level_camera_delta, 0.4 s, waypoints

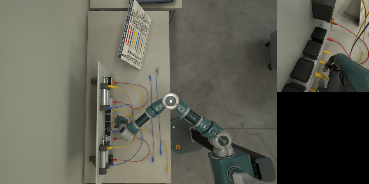R -164 1208 -141, -41 84 -35, 5 40 91, 11, tips 17 29 107, 18 65 108, 6 44 65, -10 42 57, -21 38 55. Camera 1320, 0 100 7, 100 0 0

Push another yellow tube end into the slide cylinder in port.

R570470500500500499502t500499499i500501500m500500509r500498506l500501503
